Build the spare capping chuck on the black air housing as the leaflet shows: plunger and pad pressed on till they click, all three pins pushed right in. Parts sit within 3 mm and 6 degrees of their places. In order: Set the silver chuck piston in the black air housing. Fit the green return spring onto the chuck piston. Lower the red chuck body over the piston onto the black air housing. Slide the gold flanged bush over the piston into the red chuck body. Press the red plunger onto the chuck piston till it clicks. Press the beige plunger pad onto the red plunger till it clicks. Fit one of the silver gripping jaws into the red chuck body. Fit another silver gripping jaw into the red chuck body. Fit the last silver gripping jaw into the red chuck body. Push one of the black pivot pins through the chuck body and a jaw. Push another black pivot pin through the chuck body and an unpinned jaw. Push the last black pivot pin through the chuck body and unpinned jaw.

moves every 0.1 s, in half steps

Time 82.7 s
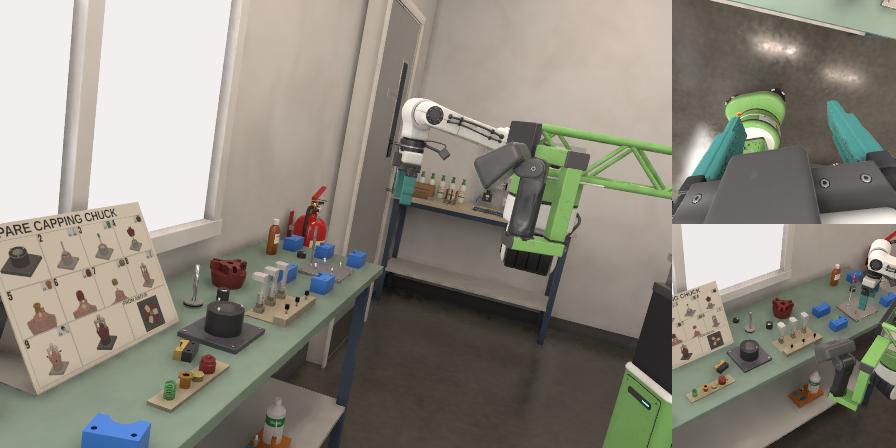C511 R553553628500600500495500600094e637513626

hold
B502500500
B508500500
B515499499
B522499498
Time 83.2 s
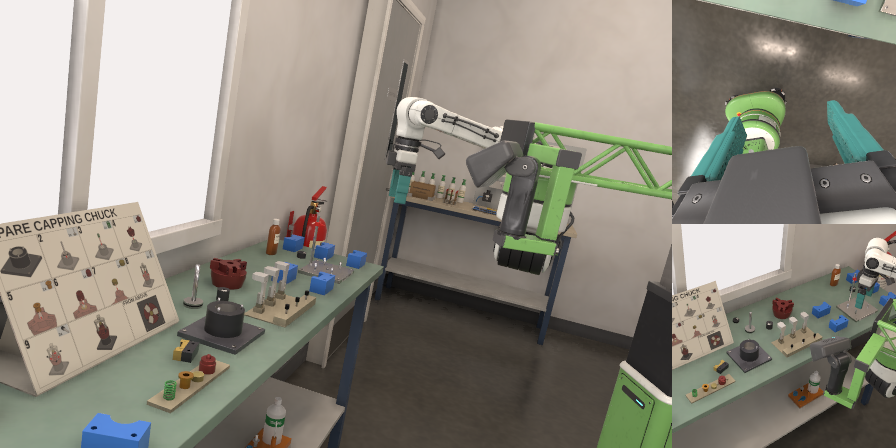C511 R549553628500600500495500600094e633513626

B528499498
B533499498
B537499498
B540499498
B542499497
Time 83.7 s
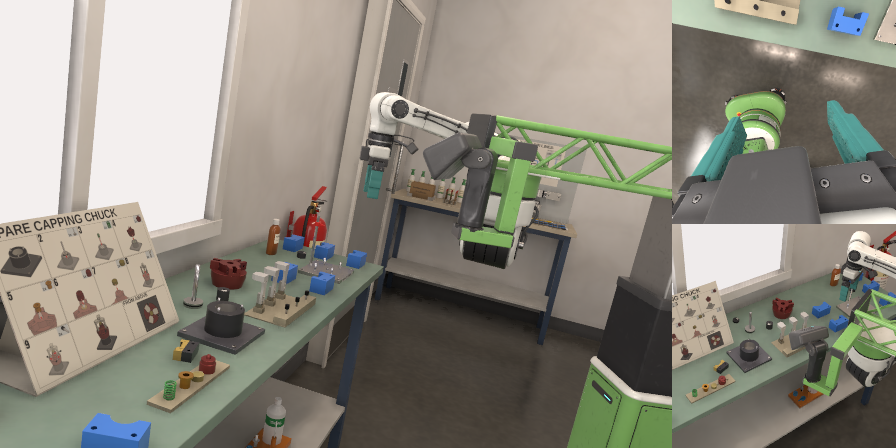C511 R529553629500600500496500600094e615513626

B541498497
B539498498
B536499498
B532499498
B526499498
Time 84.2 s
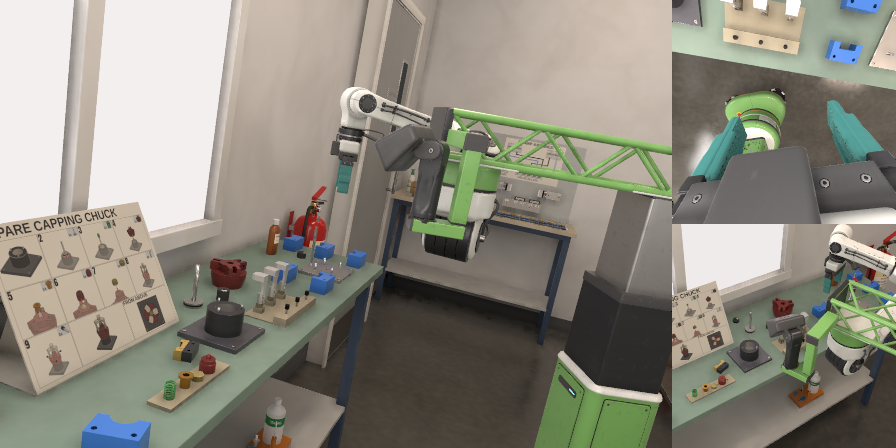C511 R510553630500600500497500600094e595513626

B520500499
B513500499
hold
hold
hold
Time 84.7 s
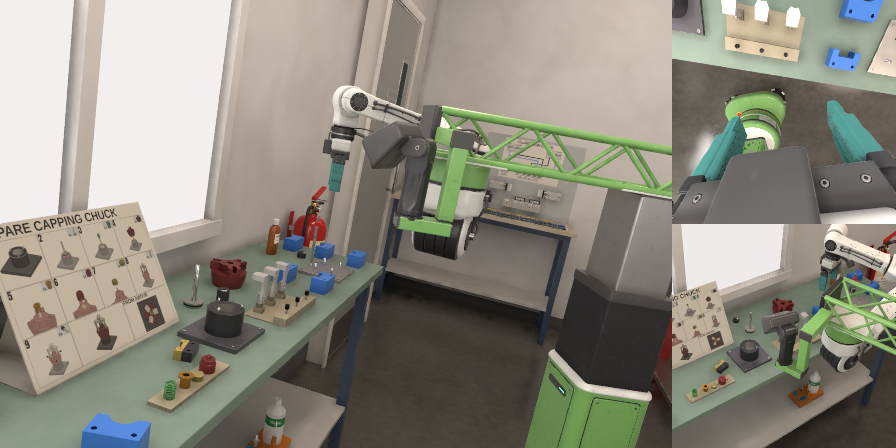C511 R506553630500600500497500600094e590513627

hold
hold
R500502500
R495512497
R490524495
R483542493
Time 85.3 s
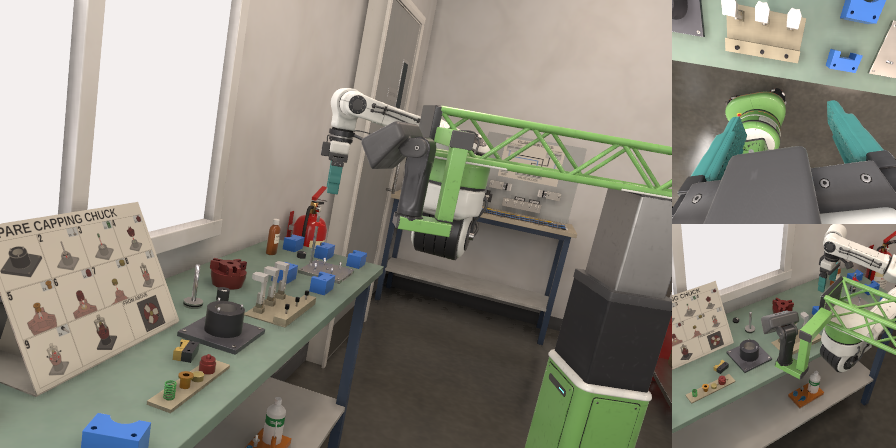C511 R505555630500600500497500600094e589514627

R478562490
R468584487e477534520
R461602485e470540523
R456612483e462550525
R458614482e458556525
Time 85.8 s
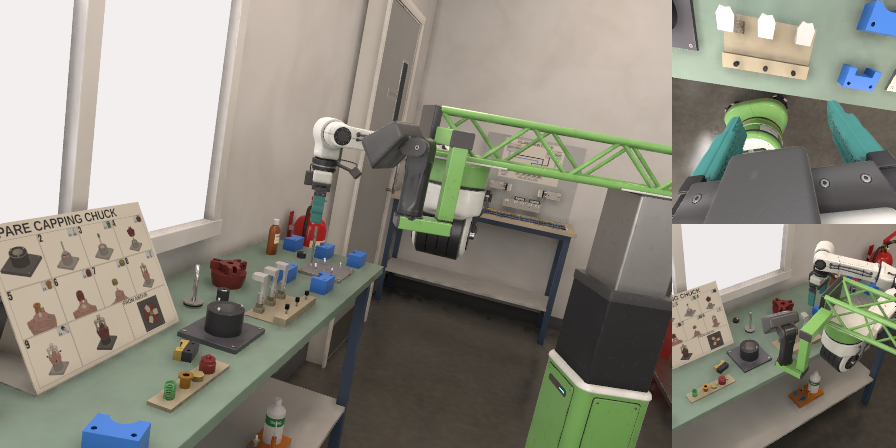C511 R498575627500600500497500600094e582524633

R461606483e458552520
R463592485501500502460
R456572483501502502460
R446550478500506500460
R422528469500512500500
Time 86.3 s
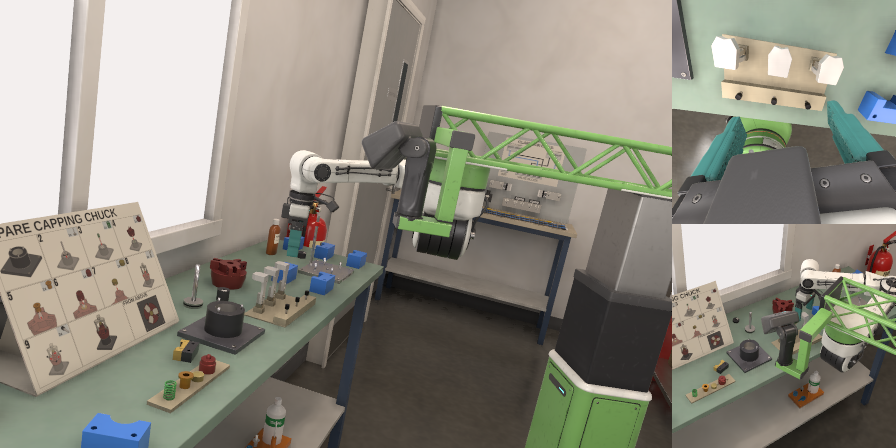C511 R485600622500600500499500600092e569536637

R401512461500516500460
R388502455500518500460e382496486
R385494452501520502460
R383490452501522502500
R383492452501522502500
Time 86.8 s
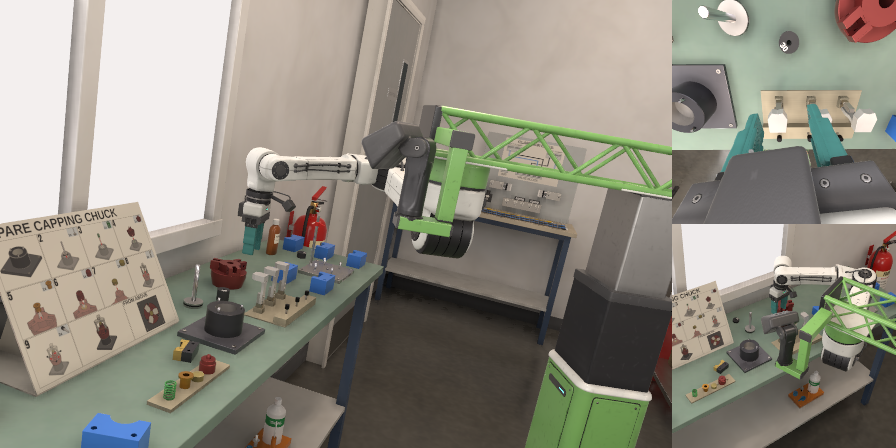C511 R460601612500600500513500599052e539537634

R386498454500520500500e386502454
R391504456500520500500e394504449
R408516465501516502500e413512453
R432528474501510502500
R464530487501506502500
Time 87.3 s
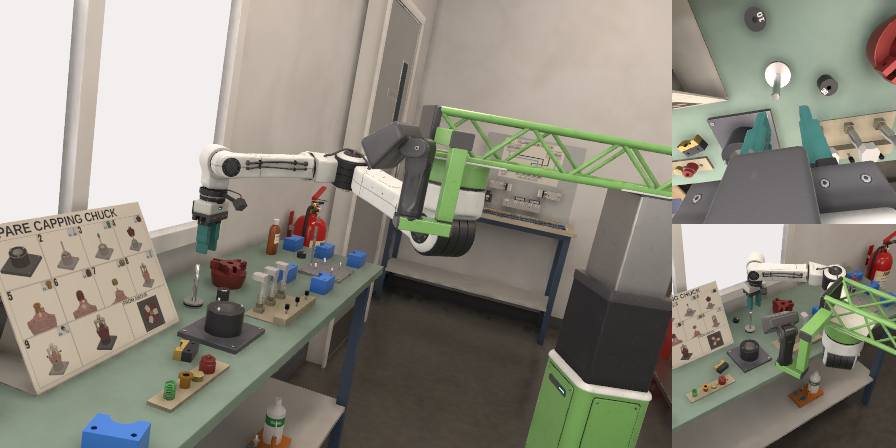C511 R431604601500600500530500595034e514540622

R485528494
R498514501
R500504500
hold
hold
R500506500
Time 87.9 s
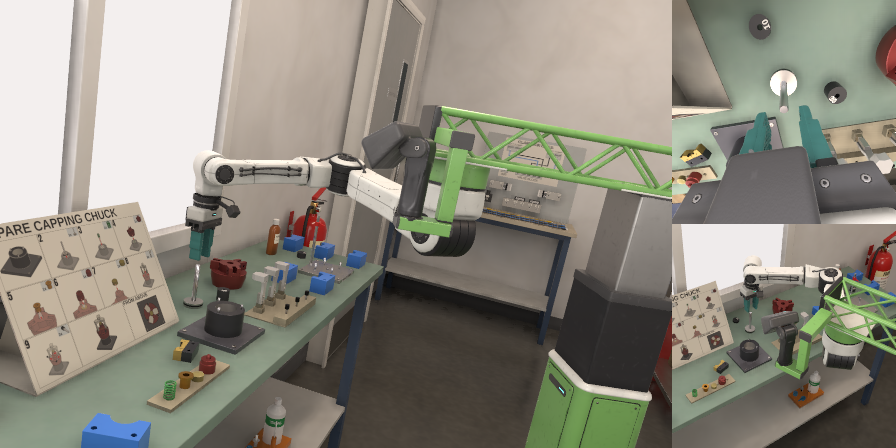C511 R429607600500600500532500595034e512542621

R500512500
R500522500
R500530500
R500540500
R500544500
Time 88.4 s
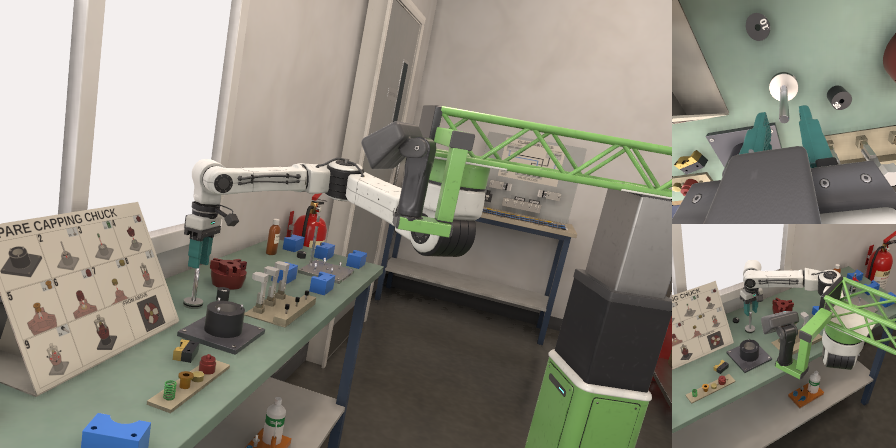C511 R429614600500600500532500595034e512546622

R500542500e500518500
R500536500
R500526500500498500500
R500516500500498500466
hold
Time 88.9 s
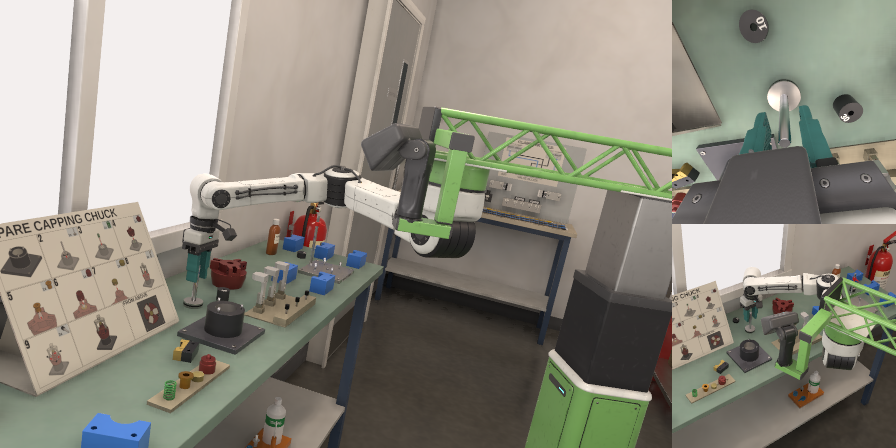C511 R429622601500600500531500595034e511550621

hold
hold
hold
hold
hold
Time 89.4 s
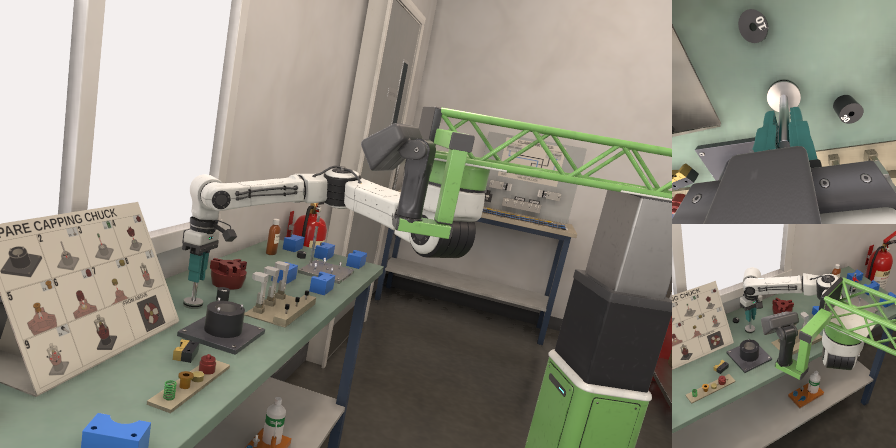C511 R429623601500600500531500595011e511551621

hold
R500498500
R500490500
R502476499
R505452496
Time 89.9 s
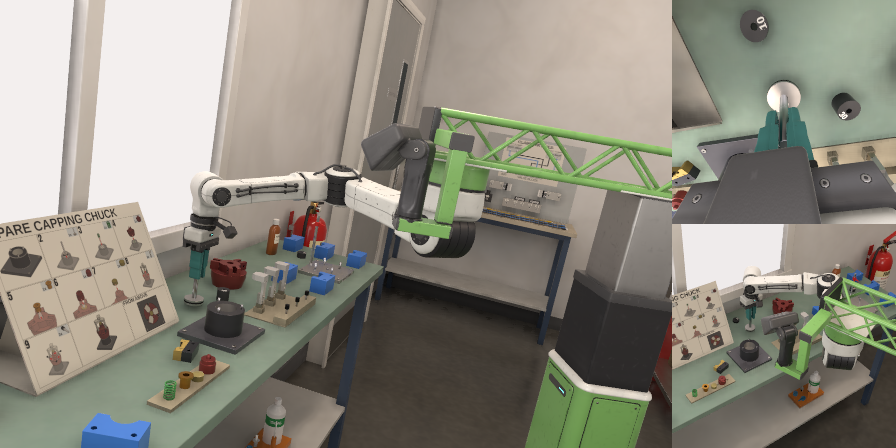C511 R429619600500600500531500595011e512550621

R509432489e507456502
R518414473
R532404456
R547410438
R558420426e525444504
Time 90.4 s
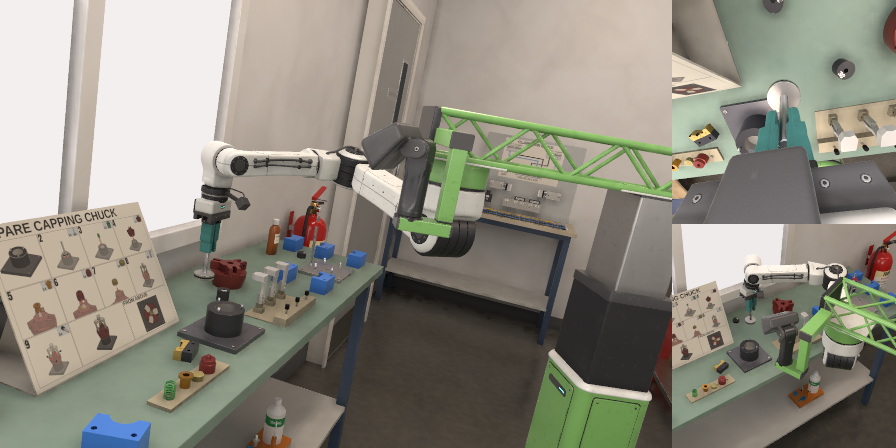C511 R437598590500600500531500595011e516537623

R565438415e522448501
R569456408e516456499
R570486407e510474499
R567514415
R550540435
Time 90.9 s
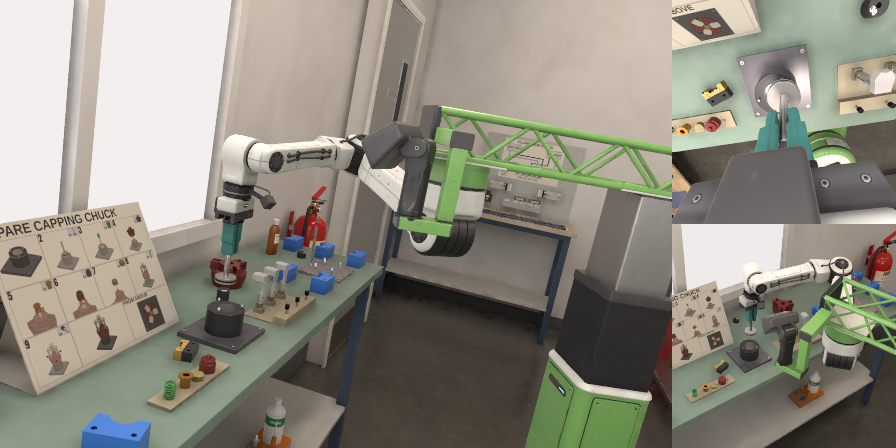C511 R453593567500600500531500595011e519528623

R530552458
R513546481
R506532492
R502514499
hold
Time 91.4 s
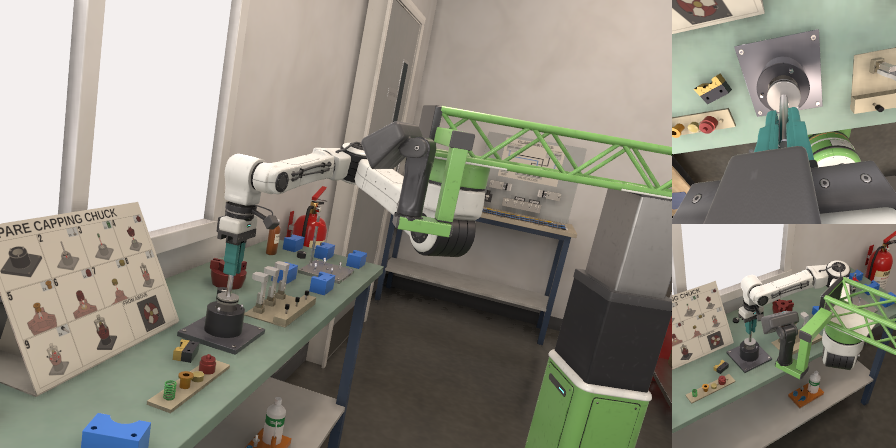C511 R456602564500600500531500595011e518533623

R500500500
hold
hold
hold
R500502500503502501500
R499506498
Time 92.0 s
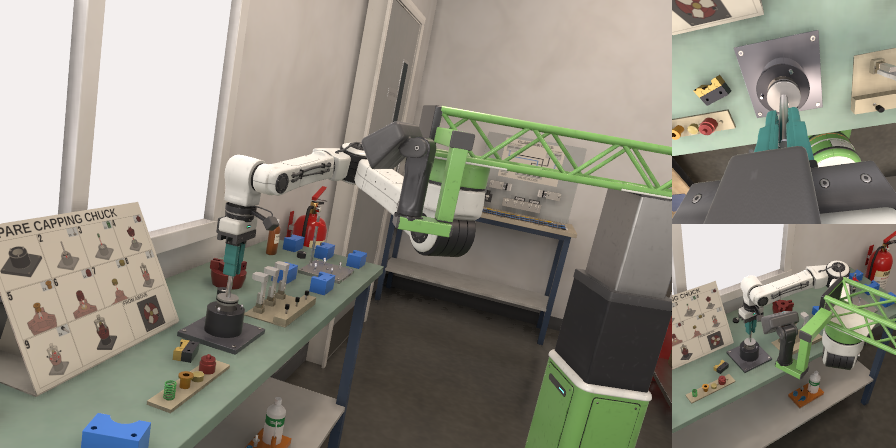C511 R456603564499600501531499595011e517533623

R499510498
R500510500
R500510500
R502510499
R502510499e500500500
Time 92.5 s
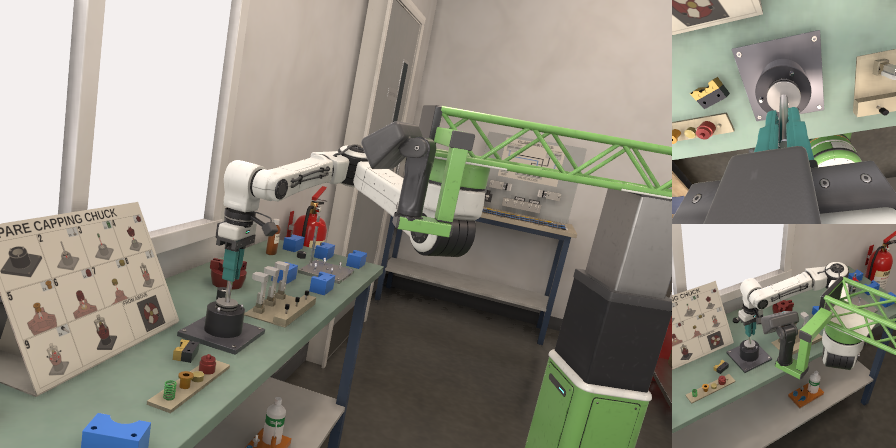C511 R456606563499600501532499595011e517535623

R500508500
R500508500
R500510500
R500510500
R500510500
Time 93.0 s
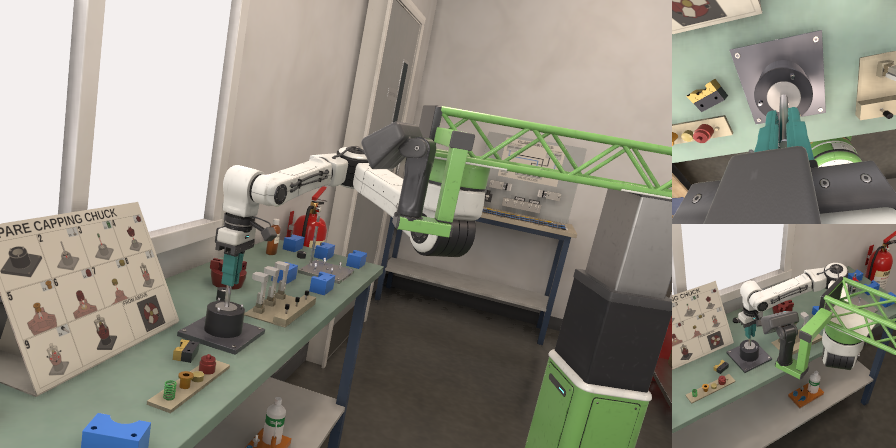C511 R456608563499600501532499595011e516536623

R500510500
R502510499
R502510499
R500510500
R500510500
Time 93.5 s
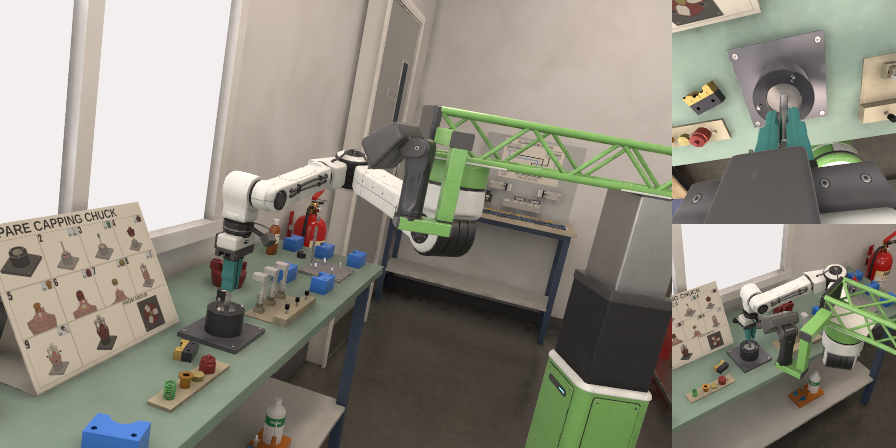C511 R456612563499600501532499595011e516538623

R500506500
R500504500
R500502500500500500511
hold
hold
